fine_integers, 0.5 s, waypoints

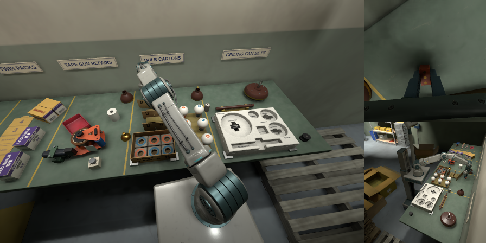R 733 188 20, 0 1 -100, -51 -86 -1, 18. Base. Camera -3 134 668, 60 -13 -79, -22 -98 0
73272,18821,2012,-30227,8204,38,1840,0,0,0

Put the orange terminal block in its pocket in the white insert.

72336,17384,8873,-30253,8128,30,1559,2,0,0
